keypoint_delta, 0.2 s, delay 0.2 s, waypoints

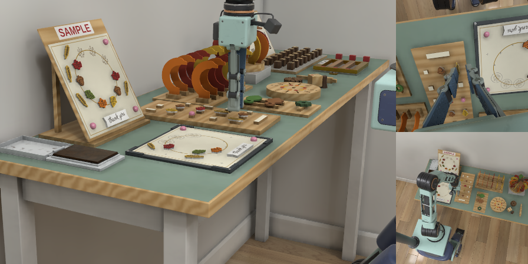R 87 332 1376, 0 100 1, -31 1 -95, 21. Base. Camera 401, 0 28 96, 100 -2 0

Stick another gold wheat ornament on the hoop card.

R501511514504501496495500499 B499500500
